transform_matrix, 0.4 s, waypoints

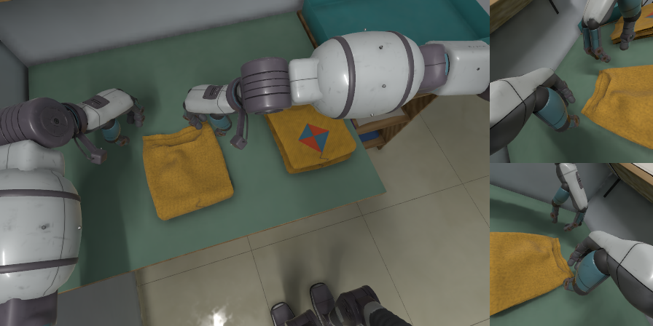R 613 191 103, 7 1 -100, 73 68 5, 33, tips 22 31 153, 30 85 155, 6 85 155. L 674 377 94, 7 0 -100, -73 68 -5, 32, tips 22 -32 153, 30 -85 155, 6 -84 154. Base. Camera 259 241 721, 35 -15 -93, -34 -94 2
right matrix: -0.683 0.728 0.066 0.613 0.730 0.684 0.005 0.191 -0.041 0.052 -0.998 0.103; gripper: 0.033; thumb: 0.022 0.031 0.153; index: 0.030 0.085 0.155; middle: 0.006 0.085 0.155
left matrix: -0.676 -0.733 0.074 0.674 -0.735 0.678 -0.001 0.377 -0.049 -0.055 -0.997 0.094; gripper: 0.032; thumb: 0.022 -0.032 0.153; index: 0.030 -0.085 0.155; middle: 0.006 -0.084 0.154
base: 0.000 0.000 0.000

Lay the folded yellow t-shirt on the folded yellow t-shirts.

right matrix: -0.910 0.414 0.019 0.525 0.414 0.910 -0.006 0.302 -0.019 0.003 -1.000 0.095; gripper: 0.044; thumb: 0.022 0.026 0.153; index: 0.030 0.090 0.155; middle: 0.006 0.090 0.155
left matrix: -0.932 -0.361 0.024 0.653 -0.361 0.933 -0.013 0.367 -0.018 -0.021 -1.000 0.077; gripper: 0.046; thumb: 0.022 -0.025 0.153; index: 0.030 -0.091 0.155; middle: 0.006 -0.091 0.155
